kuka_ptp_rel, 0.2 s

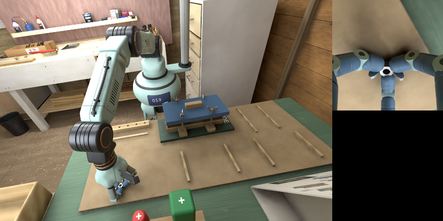R joints 16 58 53 2 62 49, 631 -182 11, 0 0 -100, 42 -91 0, 10, tips 0 -13 132, 10 6 132, -12 8 132. Torso joints 285. Base. Camera 918 -15 522, -79 4 -61, 14 98 -11

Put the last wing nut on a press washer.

PTP_REL {A1 0.02, A2 -0.81, A3 0.12, A4 -0.01, A5 0.68, A6 0.00}
GRIP(0.0)
